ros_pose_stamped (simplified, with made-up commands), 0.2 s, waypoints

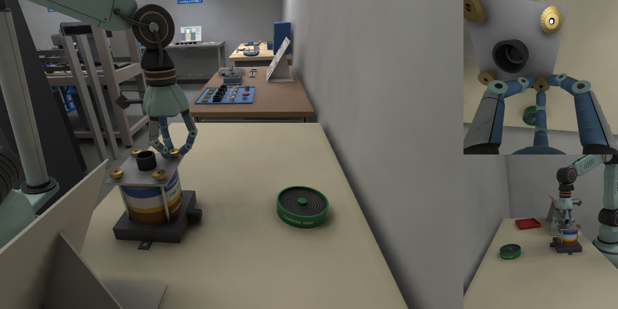R 343 95 169, -1 -1 -100, 47 88 -1, 25, tips 0 -20 146, 19 10 146, -17 10 146. Base. Camera 500 -430 431, -4 88 -47, 100 2 -5
pose: {position: {x: 0.3427, y: 0.0949, z: 0.1688}, orientation: {x: -0.244, y: -0.970, z: 0.003, w: 0.002}}
gripper: {position: 0.0247}
thumb: {thumb_x: 0.0000, thumb_y: -0.0200, thumb_z: 0.1455}
index: {index_x: 0.0186, index_y: 0.0097, index_z: 0.1461}
middle: {middle_x: -0.0171, middle_y: 0.0105, middle_z: 0.1456}
base: {forward: 0.0000, left: 0.0000, turn_left: 0.000}

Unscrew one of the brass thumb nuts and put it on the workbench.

pose: {position: {x: 0.3431, y: 0.0946, z: 0.1684}, orientation: {x: -0.665, y: -0.747, z: 0.004, w: 0.000}}
gripper: {position: 0.0230}
thumb: {thumb_x: 0.0000, thumb_y: -0.0197, thumb_z: 0.1453}
index: {index_x: 0.0175, index_y: 0.0097, index_z: 0.1456}
middle: {middle_x: -0.0172, middle_y: 0.0103, middle_z: 0.1455}
base: {forward: 0.0001, left: -0.0003, turn_left: 0.000}
